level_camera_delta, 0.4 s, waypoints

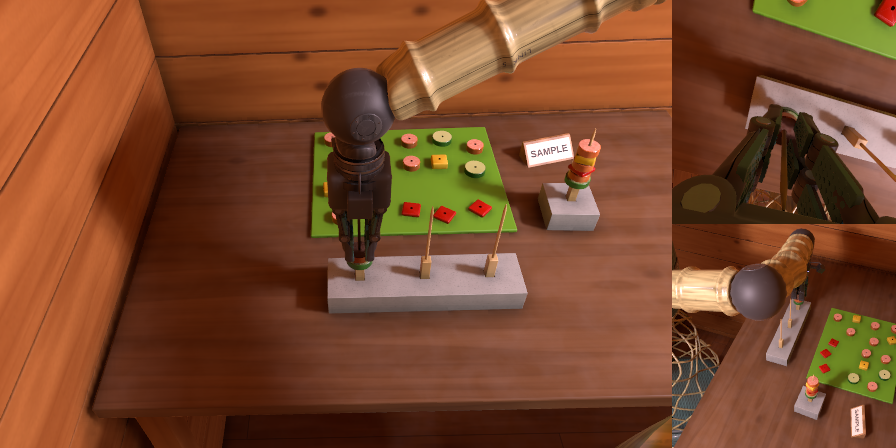R 12 603 548, 0 100 0, 100 0 0, 16. Base. Camera 725, -3 72 69, 100 4 0

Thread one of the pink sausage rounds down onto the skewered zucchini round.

R501498503500500500500 B500500500
